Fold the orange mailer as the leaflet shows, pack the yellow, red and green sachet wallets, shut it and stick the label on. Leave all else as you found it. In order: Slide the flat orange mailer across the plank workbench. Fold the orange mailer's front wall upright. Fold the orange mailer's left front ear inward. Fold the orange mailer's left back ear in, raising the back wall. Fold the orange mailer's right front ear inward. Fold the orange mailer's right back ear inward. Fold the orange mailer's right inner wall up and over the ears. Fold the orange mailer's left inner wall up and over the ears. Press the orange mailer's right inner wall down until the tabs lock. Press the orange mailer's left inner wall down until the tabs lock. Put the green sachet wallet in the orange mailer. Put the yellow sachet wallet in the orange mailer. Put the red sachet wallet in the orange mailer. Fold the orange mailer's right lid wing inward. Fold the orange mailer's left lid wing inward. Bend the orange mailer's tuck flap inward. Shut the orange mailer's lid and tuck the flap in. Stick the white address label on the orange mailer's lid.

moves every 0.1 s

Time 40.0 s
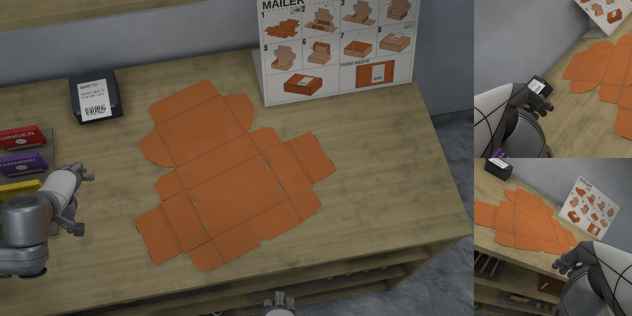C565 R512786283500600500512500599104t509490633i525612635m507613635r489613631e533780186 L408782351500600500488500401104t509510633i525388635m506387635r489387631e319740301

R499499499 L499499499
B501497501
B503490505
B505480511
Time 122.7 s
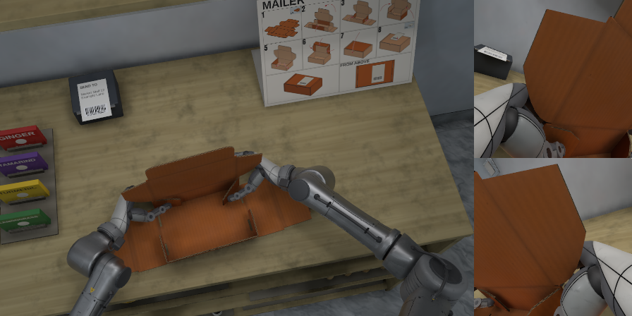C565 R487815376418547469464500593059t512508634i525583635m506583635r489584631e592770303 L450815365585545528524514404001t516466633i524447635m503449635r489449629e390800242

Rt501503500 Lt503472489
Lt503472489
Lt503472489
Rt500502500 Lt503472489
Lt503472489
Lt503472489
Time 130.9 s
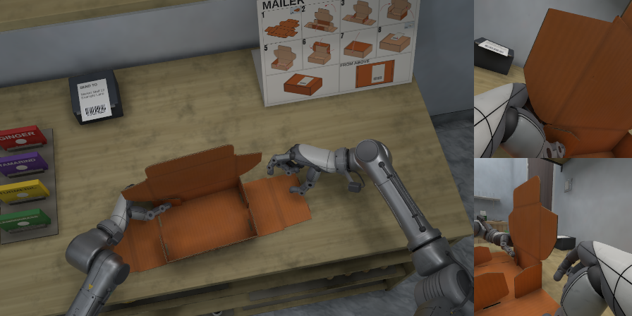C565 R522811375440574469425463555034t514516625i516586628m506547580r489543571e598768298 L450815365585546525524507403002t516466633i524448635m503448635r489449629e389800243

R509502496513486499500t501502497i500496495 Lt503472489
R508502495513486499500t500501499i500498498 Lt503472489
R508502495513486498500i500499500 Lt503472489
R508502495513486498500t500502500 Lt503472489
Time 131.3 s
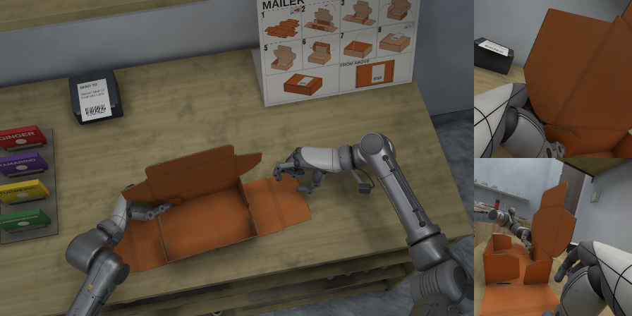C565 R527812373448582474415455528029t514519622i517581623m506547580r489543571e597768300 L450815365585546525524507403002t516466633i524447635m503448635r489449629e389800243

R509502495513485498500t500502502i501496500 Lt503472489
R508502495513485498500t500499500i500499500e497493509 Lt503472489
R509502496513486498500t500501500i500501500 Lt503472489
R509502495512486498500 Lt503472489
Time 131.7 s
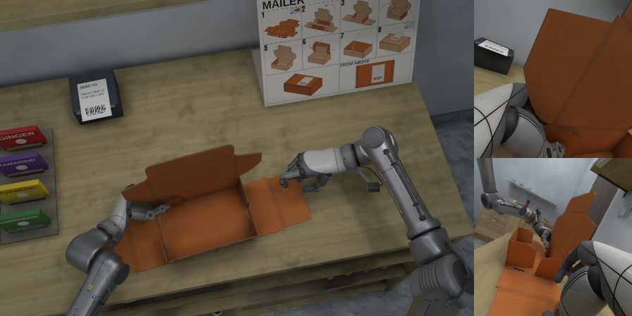C565 R530813371454587479411454504028t515519623i517580624m506547580r489543571e596766302 L450815365585546525524507403002t516466633i524448635m503448635r489449629e389800243

R508502495512486498500 Lt503472489
R507504495513486498500 L500508497500500497500t503472489
R507508494512487498500 L498505497502500491500t503472489
R503514495508491498500 L496503496503500488500t503472489
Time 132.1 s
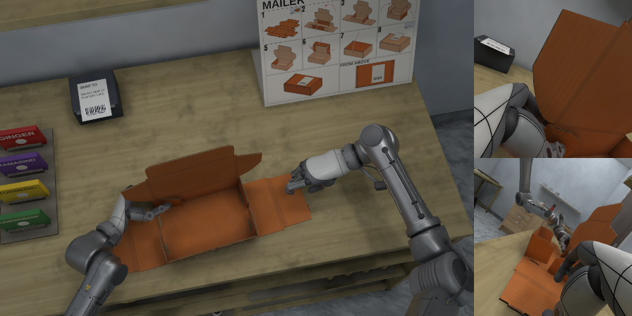C565 R534816370460591487412458478027t515521623i517581624m506547580r489543571e596765303 L450815365588540525525507403002t516466633i524447635m503448635r489449629e388799243

R498519496504496499500 L495500496503500487500t503472489
R491514496 L495499496502500490500t503472489
R486506494 Lt503471489m502510495
R483500494 L498499498t503471489
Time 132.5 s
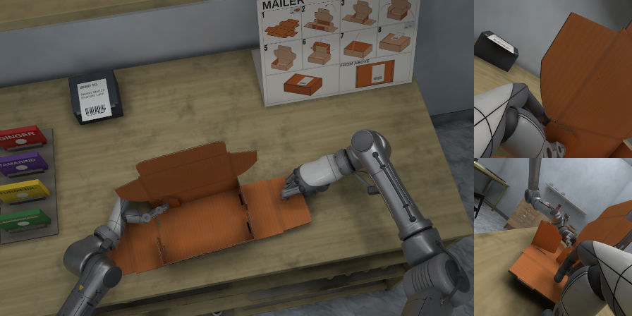C565 R531822369461591489412459474027t515521623i517581624m506547580r489543571e594768303 L449815364592528526526507404002t516466633i524447635m503449635r489449629e382797242

R483499494 Lt503471489
R487499495 L502501499500500503500t502476491i497516492m503508495r500499501
L504503500498500509500t501481494i497514494m503507497r500498501
L505505500496500512500t502478492i497516493m501508496r500499501
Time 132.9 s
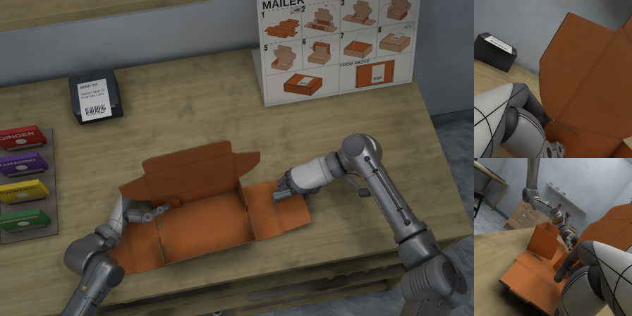C565 R526822367461592489412460474027t515520623i517581624m506547580r489543571e593770302 L450815365590536526525507403002t516466633i520447635m507448636r489448630e385798242

L505506500496500513500t502475491i498518492m498510495r500501500
L505508500497500510500t503472489i499520491m498511494r500502499
Rt500500499 Lt503472489i496519491r500502499
Lt503471489
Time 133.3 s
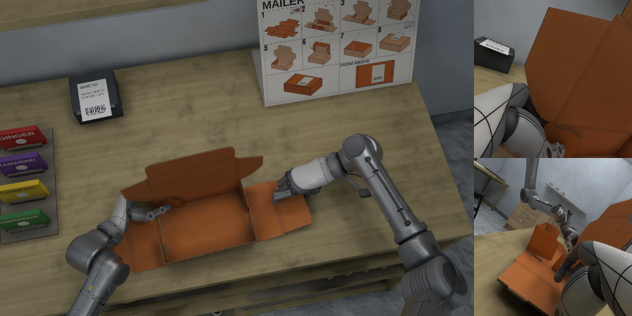C565 R526822367461591489412460474027t515520622i517581624m506547580r489543571e592770302 L450816365585546525524507403002t516467633i524449635m509449636r489449630e390800243

Rt500501499 Lt503471488m497510494
Lt503471488
Lt503471488
R500499500 Lt503471489
R500498500 Lt503471489
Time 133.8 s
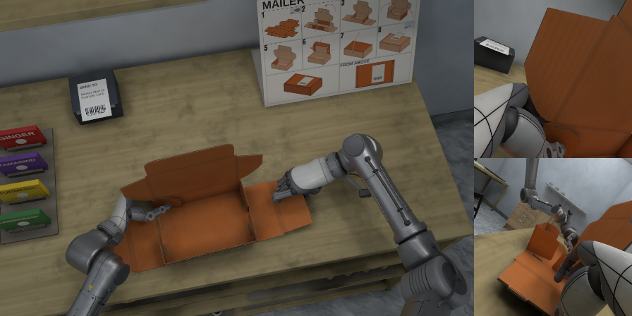C565 R526822367461591489412460474027t515521622i517581624m506547580r489543571e592770302 L450816365586546525524507403002t516466633i524448635m508449636r489449630e390800243

Rt500500501 Lt503471489
Lt503471488
Lt503471488
Lt503471488
R500497498500500499500 Lt503471489
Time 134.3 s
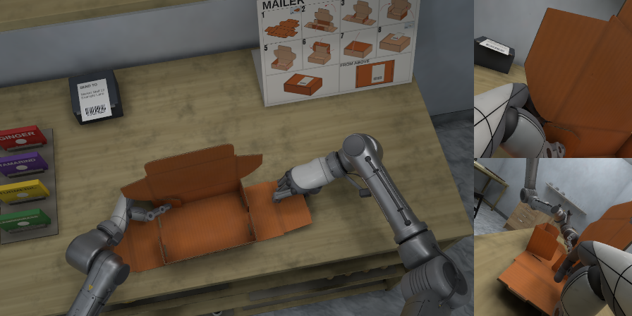C565 R526821367461591489412460474027t515521623i517581624m506547580r489543571e593770302 L450816365586546525524507403002t516466633i524448635m508449636r489449630e390800243

R499491492501502496500 Lt503471489
R496485488502503493500 Lt503471489
R492478488503503491500t500501499 Lt503471489
R487472491503502488500e514482503 Lt503471489
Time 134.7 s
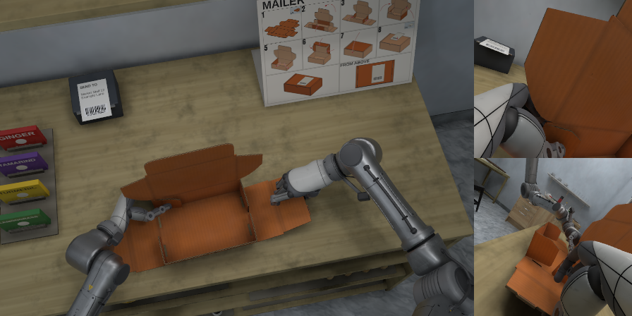C565 R525816363469595493408469476027t515520623i517581624m506547580r489543571e599767299 L450816365586546525524507403002t516466633i524448635m508449636r489449630e390800243

R480470492503501486500 Lt503471489
R475469493503500487500 Lt503471489
R471472492502500492500 Lt503471489
R469476492 Lt503471489
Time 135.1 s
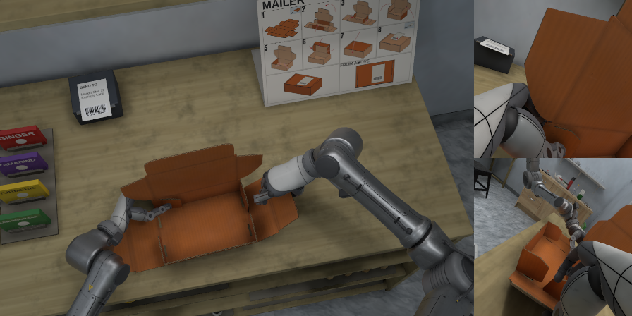C565 R516804360487599497404486476028t515520622i517581624m506547580r489543571e600760304 L450816365586546525524507403002t516466633i524448635m508449636r489449630e390800243

R466481491t500502500 Lt503471489
R465485491 Lt503471489
R465490491 Lt503471489
R468494492 Lt503471489
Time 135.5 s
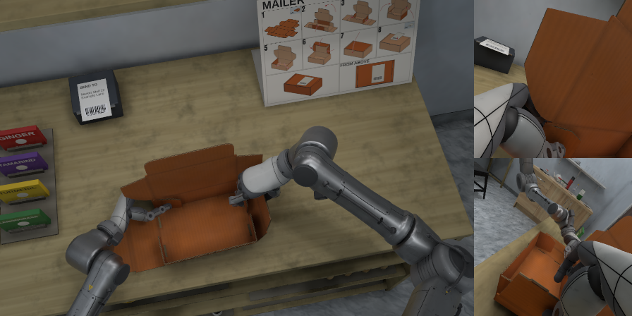C565 R502797357487599497404487476027t515521622i517581624m506547580r489543571e594760308 L450816365586546525524507403002t516466633i524448635m508449636r489449630e390800243

R471498492 Lt503471489
R477500493 Lt503471489
R486500496 Lt503471489
Lt503471489
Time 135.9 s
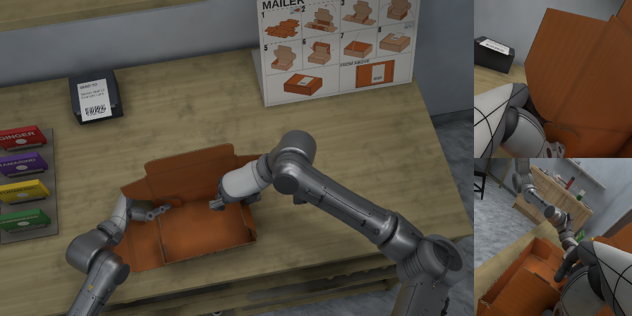C565 R493797354487599497404486476028t515519622i517581624m506547580r489543571e589762311 L450816365586546525524507403002t516466633i524448635m508449636r489449630e390800243

Rt501503500 Lt503471489
R500500500t501504500 Lt503471489
Lt503471489
Lt503471489
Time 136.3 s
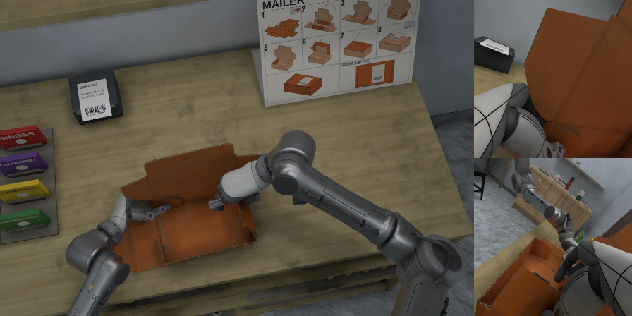C565 R493797354487599497404486476028t515520623i517581624m506547580r489543571e589762311 L450816365586546525524507403002t516466633i524448635m508449636r489449630e390800243

Rt501504500 Lt503471489
Rt501505499 Lt503471489
Lt503471489
R506499502 Lt503471489
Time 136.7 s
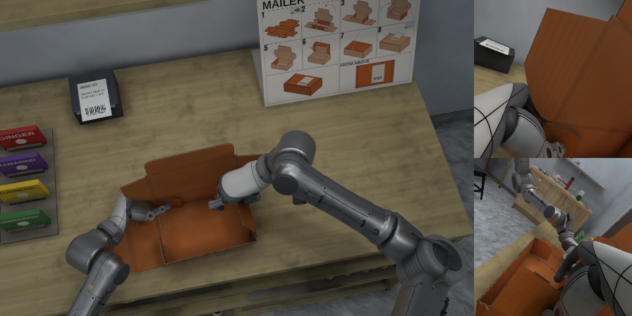C565 R493797354486599497404486476027t515521622i517581624m506547580r489543571e589762311 L450816365586546525524507403002t516466633i524448635m508449636r489449630e390800243

R526497507 Lt503471489
R546494511 Lt503471489
R555491514 Lt503471489
R555490514 Lt503471489
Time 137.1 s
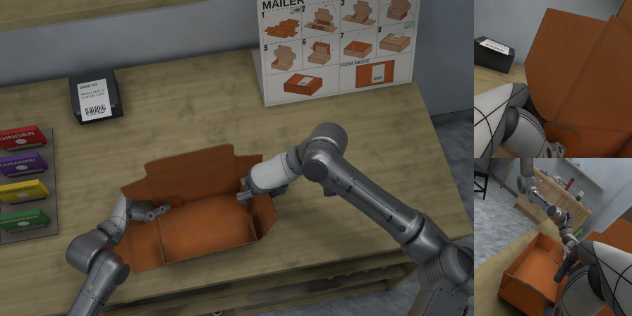C565 R511794359486599497404486476024t515524622i517581624m506547580r489543571e598758307 L450816365586546525524507403002t516466633i524448635m508449636r489449630e390800243

R555490514t500498500 Lt503471489
R555493514t500497501 Lt503471489
R555496514 Lt503471489
R549499513 Lt503471489
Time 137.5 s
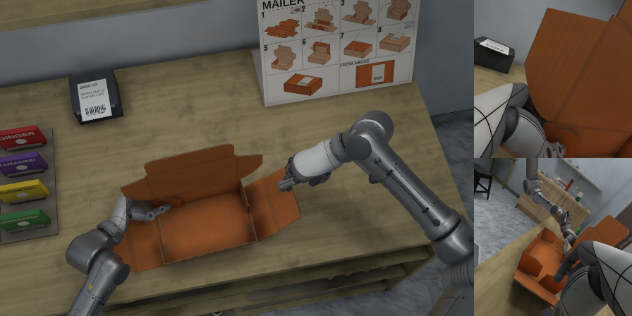C565 R531792364486599497404486476026t515522622i517581624m506547580r489543571e607752302 L450816365586546525524507403002t516466633i524448635m508449636r489449630e390800243

R529500508t500499500 Lt503471489
Lt503471489
R500500500 Lt503471489
Lt503471489
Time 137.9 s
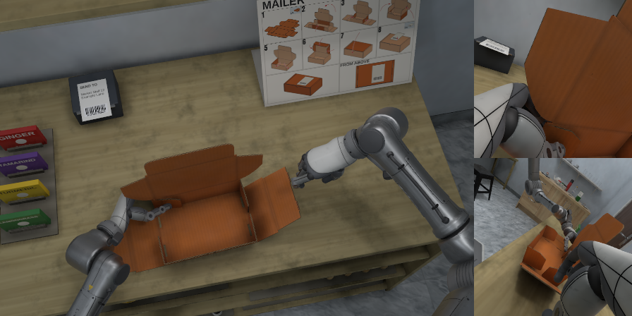C565 R539792366486599497404486476027t515521622i517581624m506547580r489543571e609750301 L450816365586546525524507403002t516466633i524448635m508449636r489449630e390800243

Lt503471489
R500499499 Lt503471489
R504499484 Lt503471489
R509500463e525493473 Lt503471489
R505501450500499502500 Lt503471489
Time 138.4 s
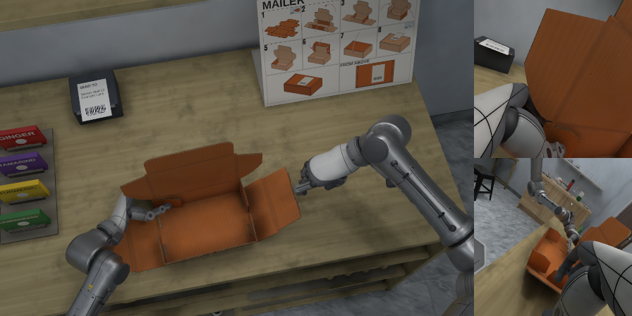C565 R541792359487599497404486476027t515521622i517581624m506547580r489543571e614749295 L450816365586545524524506403002t516466633i524448635m508449636r489449630e390800243

R494501448499498505500 Lt503471489
R477504456497497508500 Lt503471489
R462505467495496511500 L501508500499500501500t503471489
R453506473495495513500 Lt503471489
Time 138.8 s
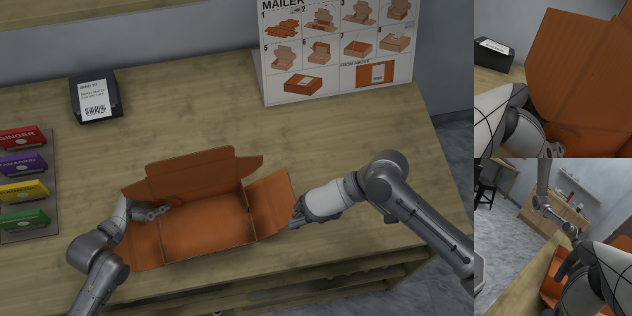C565 R532793340477597494407476472027t515521622i517581624m506547580r489543571e619752286 L450816365585546525524506403002t516466633i524448635m508449636r489449630e390800243

R452507475495495513500 Lt503471489
R453514477496496511500 Lt503471489
R454522481498497508500 Lt503471489
R456530485 Lt503471489
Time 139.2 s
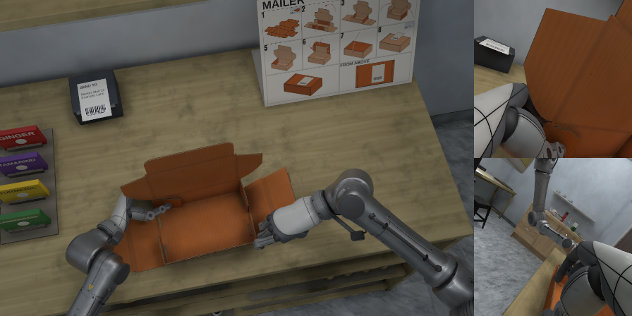C565 R512799331463592487414461469027t515521622i517581624m506547580r489543571e611765286 L450816365585546524524506403002t516466633i524448635m508449636r489449630e390800243

R459534488 Lt503471489
R467529497 Lt503471489
R477518507 Lt503471489
R487508513 Lt503471489
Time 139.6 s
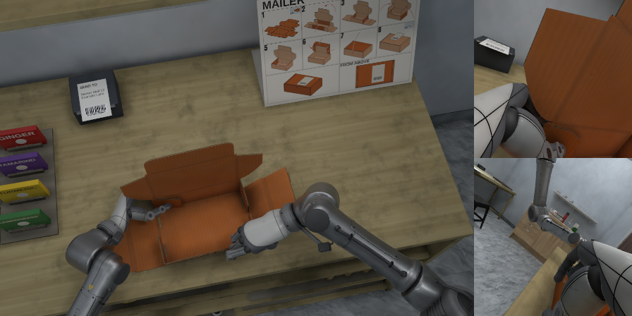C565 R499810329462592486414460468027t515521622i517581624m506547580r489543571e601774289 L450816365585546524524506403002t516466633i524448635m508449636r489449630e390800243

R493503514 Lt503471489
R496501514 Lt503471489
R497500514500500500500 Lt503471489
R498500510 Lt503471489
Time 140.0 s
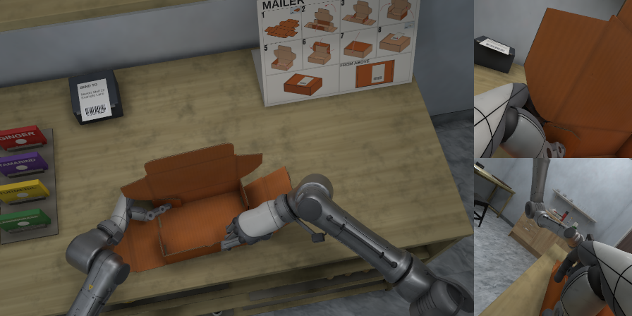C565 R496811335462592486414460468027t515521622i517581624m506547580r489543571e597775293 L450816365585546524524506403002t516466633i524448635m508449636r489449630e390800243

R498499505 Lt503471489
Lt503471489
Lt503471488
Lt503471488
R499500500t501502500 Lt503471489
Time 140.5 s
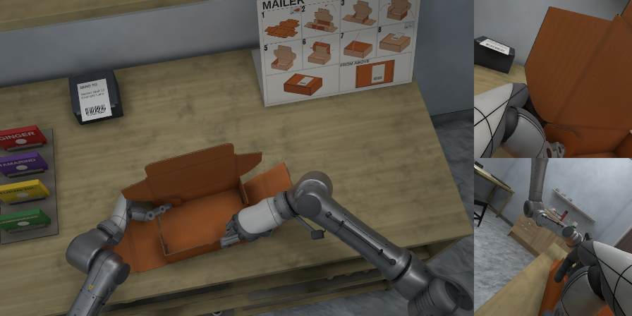C565 R495811336462592487414460469028t515519622i517581624m506547580r489543571e596775293 L450816365585546525525506403002t516466633i524448635m508449636r489449630e390800243

R500500496 Lt503471489
R502500489 Lt503471489
R504499484t501502500 Lt503471488
R505499482t500501500 Lt503471488
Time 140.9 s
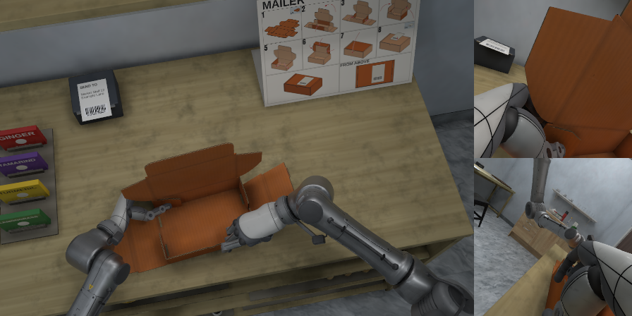C565 R496811333462592487414460468026t515521622i517581624m506547580r489543571e598775291 L450816365585546525525506403002t516466633i524448635m508449636r489449630e390800243

R514490487t500499500 Lt503471489
R526478496t500499500 Lt503471489
R534469502e526474496 Lt503471489
R537467505 Lt503471489
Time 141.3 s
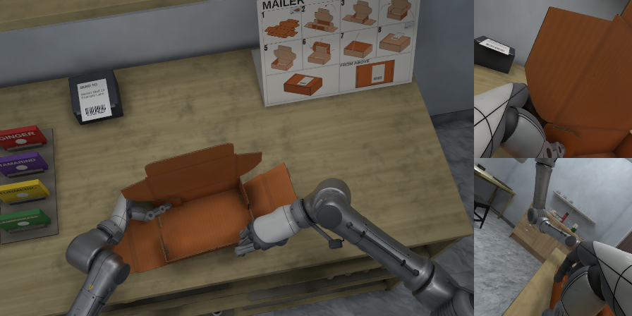C565 R506803330462592487414460468027t515521622i517581624m506547580r489543571e607769287 L450816365585546525525506403002t516466633i524448635m508449636r489449630e390800243

R539472510500501497500 Lt503471489
R541479515501502494500 Lt503471488
R542487519502503491500 Lt503471488
R542492522503504489500 Lt503471489
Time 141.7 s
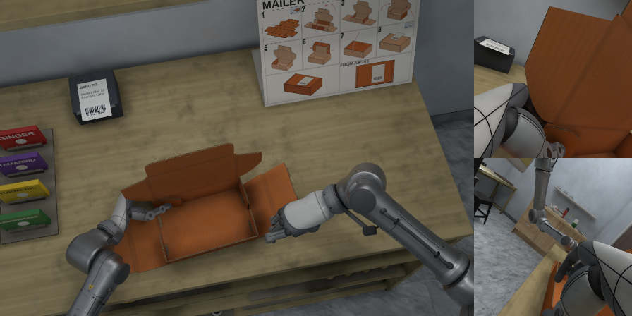C565 R521794334467594489411465470027t515521622i517581624m506547580r489543571e616757286 L450816365585546525525506403002t516466633i524448635m508449636r489449630e390800243

R542494524503504488500 Lt503471489
R541494525503504488500 Lt503471489
R530495532503503490500 Lt503471489
R515496541502502493500 Lt503471488
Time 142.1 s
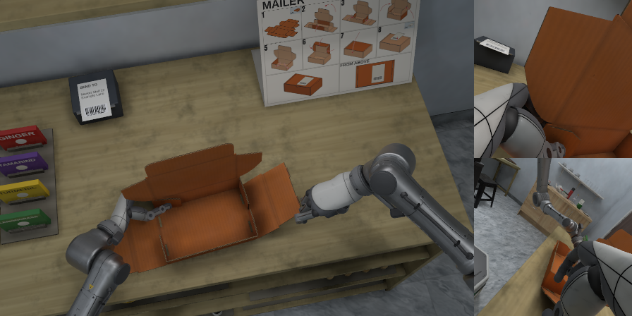C565 R540792347483598496405483474027t515521622i517581624m506547580r489543571e619749288 L450816365585546525525506403002t516466633i524448635m508449636r489449630e390800243

R500499546501501496500 Lt503471489
R491499548 Lt503471489
R490499534 Lt503471488
R494499515 Lt503471488
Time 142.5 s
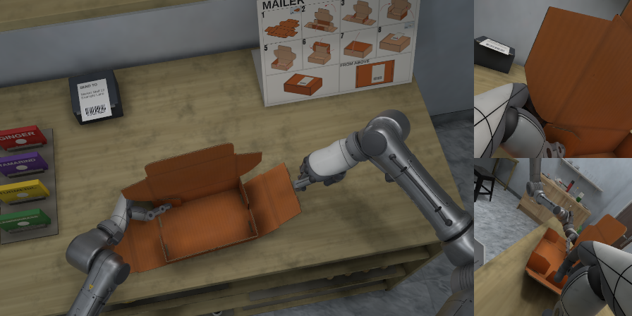C565 R539792365486599496404486475027t515521622i517581624m506547580r489543571e609750301 L450816365585546525525506403002t516466633i524448635m508449636r489449630e390800243

Lt503471488
L502507498t503471489
Lt503471489
Lt503471489
Lt503471488
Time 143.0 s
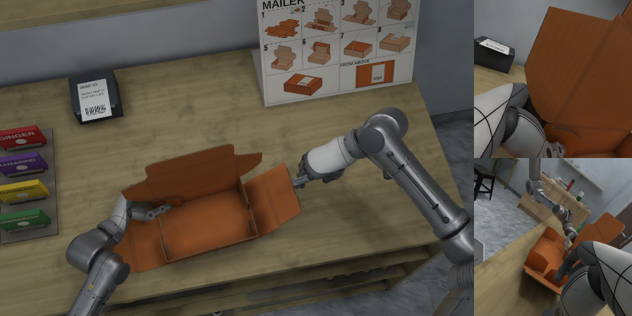C565 R539792366487599497404486475027t515521622i517581624m506547580r489543571e609750301 L450816365585546525525506403002t516466633i524448635m508449636r489449630e390800243

R498500500 Lt503471488
Lt503471488
Lt503471489
Lt503471489
Lt503471489
Lt503471488
Rt499497504i500505506m500500507r500499502 Lt503471488
Rt497487510i502516511m499508529r499499519 Lt503471488
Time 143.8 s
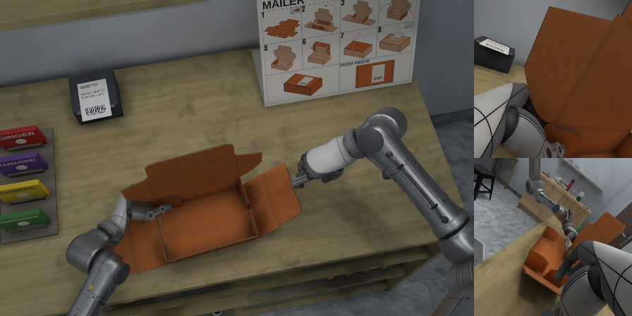C565 R538792366487599497404486475028t515520623i517582625m506547582r489543572e609750301 L450816365585546525525506403002t516466633i524448635m508449636r489449630e390800243

Rt495476511i503526510m499536549r498516546 Lt503471489
Rt495474506i505524504m500561544r498550555 Lt503471489
Ri503512500m500555523r500565537 Lt503471489
Ri505504500m501531505r501552512 Lt503471488
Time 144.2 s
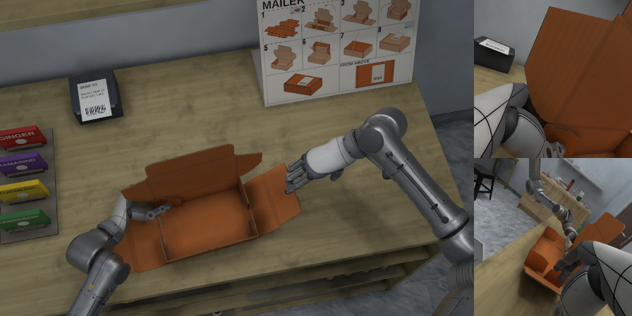C565 R538792366487599497404486475098t509492634i521611635m505602636r487587632e609750301 L450816365585546525525506403002t516466633i524448635m508449636r489449630e390800243

Rm501511500r501524500 Lt503471488
Ri503501500r501509499 Lt503471488
R502501500500501502500t501504501i501496501m500498500r500497500 Lt503471488
R509506501499503506500t501507501i500492501m500493500r500492500 Lt503471489
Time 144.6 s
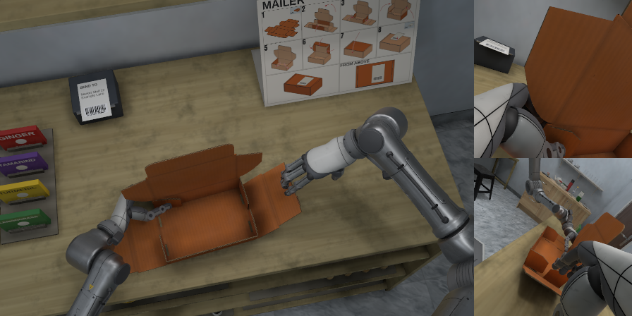C565 R539792366485599497404485475104t509491633i525611635m506612636r489611632e609750301 L450816365585546525524506403002t516466633i524448635m508449636r489449630e390800243

R515510502498506510500t502510500i500490500m500490499r500489500 Lt503471489
R517512502497507513500t502510500i500490500m500489500r500490500 Lt503471489
R515512502498506514500t502509500i500491500m500489500r500490500 Lt503471488
R513513502498505513500t501509500i500490500m500489500r500489500 Lt503471488
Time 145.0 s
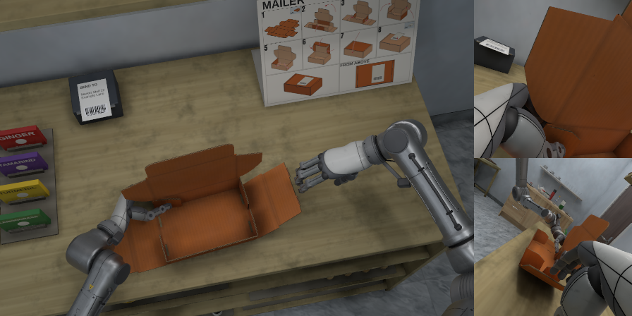C565 R545796367468595496407468484078t511504634i525598636m506598635r489597632e611755295 L450816365585546525525506403002t516466633i524448635m508449636r489449630e390800243

R509515501498505513500t502510500i500490500m500489500r500489500 Lt503471488
R504518500497504514500t502510500i500490500m500490500r500489500e493517495 Lt503471489
R499522499498502514500t502510500i500490500r500495500e488519498 Lt503471489
R495524499498500514500t500503500i500496500m500495500r500496500 Lt503471489
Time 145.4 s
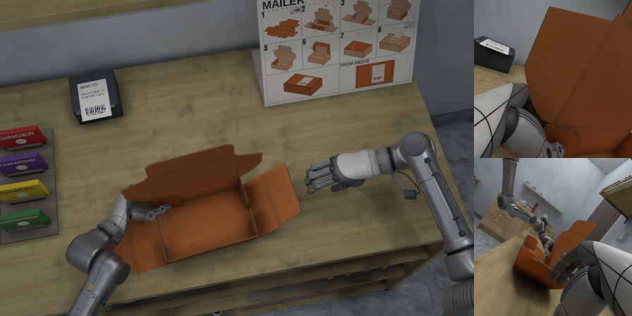C565 R546803367449586495414449491053t513516634i525585636m506586635r489584632e608762292 L450816365585546525525506403002t516466633i524448635m508449636r489449630e390800243

R491523498498500514500t500503500i500497500m500496500 Lt503471488
R485519496499500511500t500499500i500498500m500499500 Lt503471488
R481512495499500508500t500509499i500493499m500498499 Lt503471488
R478500494500499505500t500501500i500499500m500499500 Lt503471488
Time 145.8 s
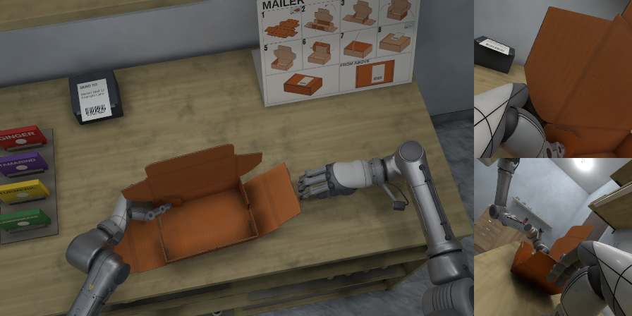C565 R540811366436576493424435492046t513519634i525580636m506582635r489582632e601771292 L450816365585546525524506403002t516466633i524448635m508449636r489449630e390800243

R476491494500499503500t500501500i500502500 Lt503471489
R476487494500498502500i500503500 Lt503471489
R476487495499497503500 Lt503471489
R475488495499495503500e492501508 Lt503471489
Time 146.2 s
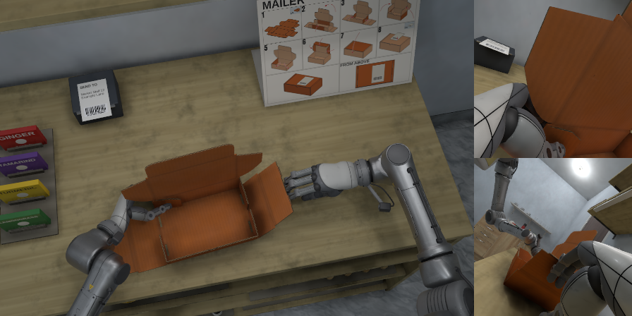C565 R532807364433574492427433490045t514520634i525581635m506581635r489582632e599773292 L450816365585546525524506403002t516466633i524448635m508449636r489449630e390800243

R473490495500494503500e489501511 Lt503471488
R473493495500493504500e486502512 Lt503471488
R473495495499493504500 Lt503471488
R473497494499494503500m501500500 Lt503471489
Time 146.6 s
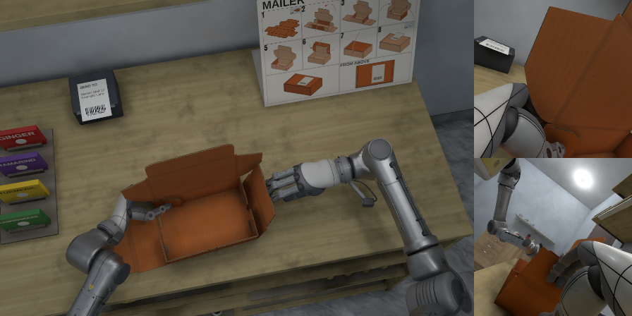C565 R519804361430570484432428484045t514520634i525581635m506581635r489582632e594774296 L450816365585546525524506403002t516466633i524448635m508449636r489449630e390800243

R473499494499495503500 Lt503471489
R474501493499497503500 Lt503471488
R475504492499499503500 Lt503471488
R475507492499500503500 Lt503471488
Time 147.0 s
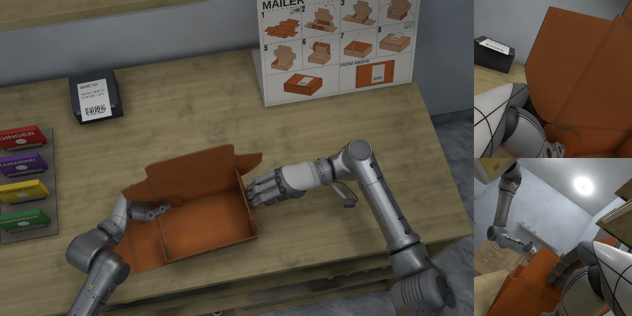C565 R508804359428566479436425481044t514520634i524580635m507581635r489582632e588777297 L450816365585546524524506403002t516466633i524448635m508449636r489449630e390800243

R477509493500500500500 Lt503471489
R482507495503500492500m499501500 Lt503471489
R489505497505500484500e510489505 Lt503471489
R493504498506500481500m499502501 Lt503471488
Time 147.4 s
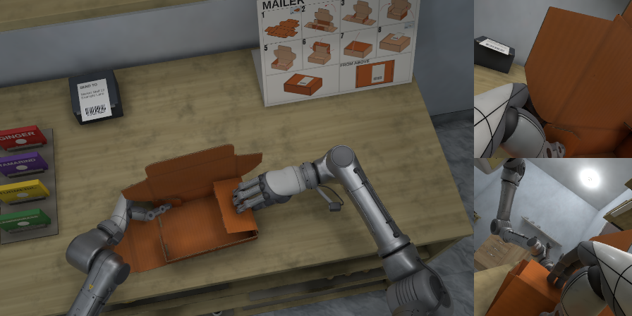C565 R502807357435574481430432479044t514520634i525581635m506580634r489582632e588777298 L450816365585546524524506403002t516466633i524448635m508449636r489449630e390800243

R494505498506501481500m500502501 Lt503471488
R494506498506501481500 Lt503471489
R495506498505500483500m500501501 Lt503471489
R496505499503500490500 Lt503471489
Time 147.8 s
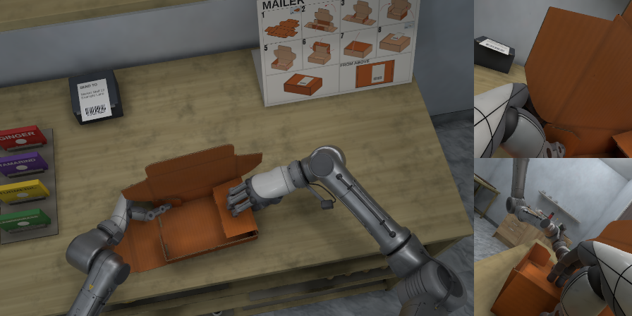C565 R500809356456589488415455475046t514520634i525581635m506583635r489582632e591772301 L450816365585546525524506403002t516466633i524448635m508449636r489449630e390800243

R499503500501500496500m500499501 Lt503471489
R500502499m500498501 Lt503471488
Rm500497500 Lt503471488
Lt503471488
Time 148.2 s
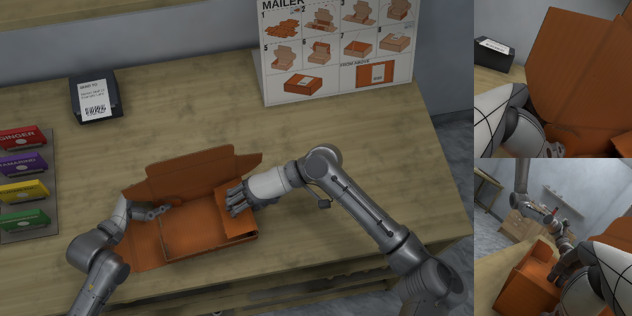C565 R500810356459591489413458474046t514520634i525582635m506583636r489582632e591771302 L450816365585546525524506403002t516466633i524448635m508449636r489449630e390800243

R500503499501500497500 Lt503471489
R498505499502500491500m501497499 Lt503471489
R496507499503500487500 Lt503471489
R496507499504500485500i500499500m501497500 Lt503471489
